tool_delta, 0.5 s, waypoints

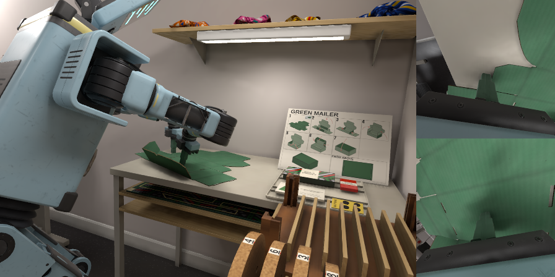R -98 320 1183, -21 94 27, 62 34 -71, 0. L -166 323 1406, -1 100 0, 66 0 -75, 0. Base. Camera 335, 1 17 98, 100 -5 0

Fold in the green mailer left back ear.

R498502513499499501500 L501513491485500501500 B500500500
